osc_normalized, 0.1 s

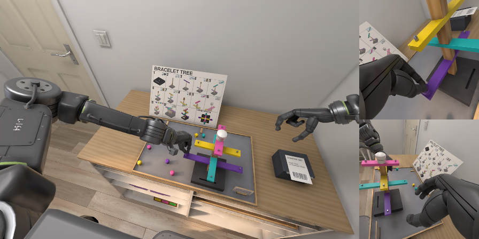R 493 -240 299, -37 32 -87, 65 76 0, 41, tips 12 12 104, 20 66 105, 6 66 105, -8 34 55, -18 33 50. L 437 70 148, -11 -24 -97, -85 52 -3, 0, tips 13 -33 105, 14 -43 105, 6 -37 61, -9 -33 54, -18 -33 49. Base. Camera 129 20 675, 65 17 -74, 26 -97 0

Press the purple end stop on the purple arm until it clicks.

[-0.002, 0.001, 0.001, 0.000, 0.000, 0.000, -0.02, 0.000, 0.000, 0.000, 0.000, 0.000, 0.000, 0.000, 0.000, 0.000, 0.000, 0.000, 0.000, 0.000, 0.000, 0.000, 0.000, 0.001, -0.008, 0.000, 0.000, 0.000, 1.00, 0.000, 0.000, 0.000, 0.000, 0.000, 0.000, 0.000, -0.001, -0.011, 0.000, 0.000, 0.000, 0.005, 0.000, -0.006, 0.000, 0.000, 0.000]
